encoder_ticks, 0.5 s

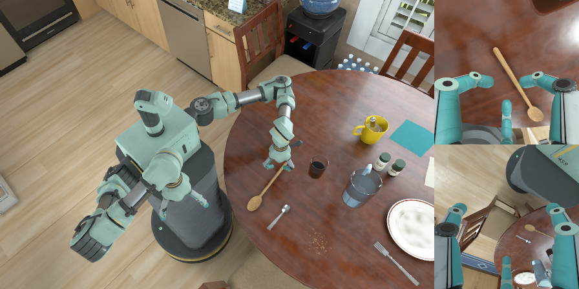R joints 133 32 -79 110 -92 133 129, 310 -121 1273, 0 0 -100, 0 100 0, 142, tips 0 -82 147, 71 41 147, -71 41 147. L joints 84 68 -74 126 -130 121 22, 389 328 992, 5 0 -100, 99 9 5, 48, tips 0 32 133, 28 -16 133, -28 -16 133. Torso joints 367. Camera 720 -264 2221, -42 33 -84, 71 70 -8
3556,2409,1145,3295,997,3567,3514,142,0,-82,147,71,41,147,-71,41,147,3004,2820,1201,3484,569,3427,2293,48,0,32,133,28,-16,133,-28,-16,133,367

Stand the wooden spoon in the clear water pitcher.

3556,2409,1145,3295,997,3567,3514,142,0,-82,147,71,41,147,-71,41,147,2901,2821,1185,3483,528,3325,2340,29,0,28,133,24,-14,133,-24,-14,133,367
